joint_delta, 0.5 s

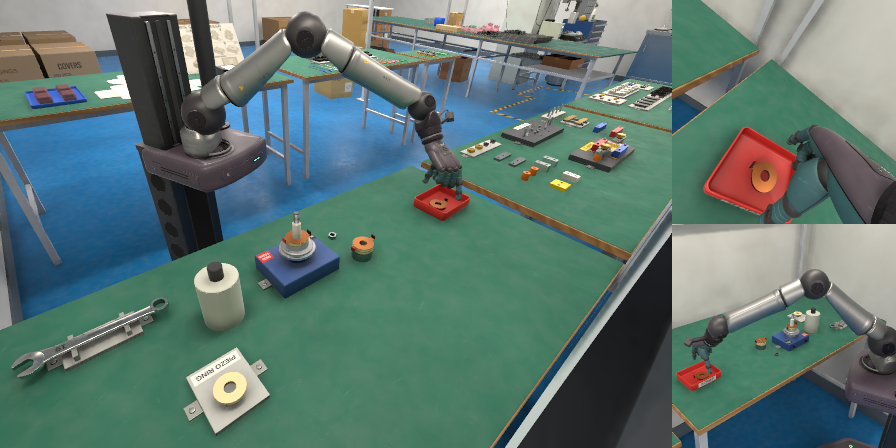R joints -25 54 5 63 -46 48 80, 699 242 65, 0 0 -100, 90 -43 0, 72, tips 15 -13 123, 15 106 124, 6 43 76, -10 40 66, -22 39 60. Torso joints 611. Base. Camera 810 -679 542, -35 74 -58, 89 46 4

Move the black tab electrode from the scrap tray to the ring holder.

R538473538533493427389473t500519502i500480502m500500498r500500500l500500500 B500500500
